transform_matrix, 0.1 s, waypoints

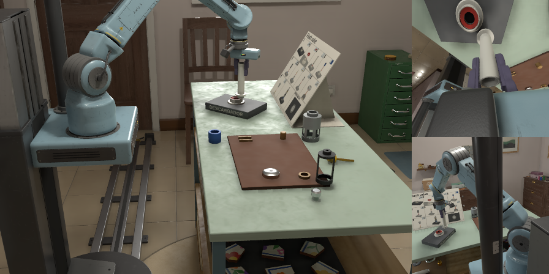R 556 300 167, 0 1 -100, 89 -45 -1, 25. Base. Camera 328 -1369 612, 6 92 -39, 100 -7 -1
matrix: 0.447 0.895 -0.003 0.556 0.895 -0.447 0.006 0.300 0.004 -0.006 -1.000 0.167; gripper: 0.025
base: 0.000 0.000 0.000

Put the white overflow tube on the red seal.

matrix: 0.456 0.890 -0.003 0.555 0.890 -0.456 0.005 0.304 0.003 -0.005 -1.000 0.167; gripper: 0.017
